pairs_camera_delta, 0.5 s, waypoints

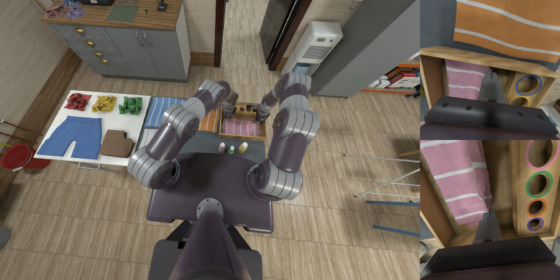R 315 -126 950, 0 37 93, 8 -93 37, 3. L 111 -149 957, 0 36 93, 9 -93 36, 2. Base. Camera 1710, 0 -36 -93

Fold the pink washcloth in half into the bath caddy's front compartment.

R: position x=+2 y=-13 z=+22 rotation rx=+0.3 ry=+0.1 rz=+0.0 grip=-1 | L: position x=+2 y=-13 z=+22 rotation rx=+0.2 ry=+0.1 rz=-0.1 grip=-1 | base forward=+0 left=+0 turn_left=+0.0
